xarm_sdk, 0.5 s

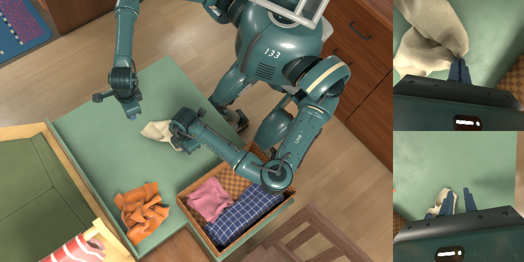R 518 -128 88, -1 0 -100, -18 -98 0, 24. L 429 52 17, -1 0 -100, 0 100 0, 3. Base. Camera 734 437 1212, -28 -31 -91, -79 61 4
right.set_servo_cartesian([517.6, -127.7, 88.3, 179.9, 0.6, -10.5])
right.set_gripper_position(187)
left.set_servo_cartesian([429.2, 51.8, 16.7, -180.0, -0.7, -179.8])
left.set_gripper_position(26)
base.move(0.0, 0.0, 0.0)

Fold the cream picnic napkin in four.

right.set_servo_cartesian([517.6, -127.8, 88.1, 179.9, 0.6, -10.5])
left.set_servo_cartesian([429.2, 47.8, 16.7, -180.0, -0.7, -179.8])
left.set_gripper_position(0)
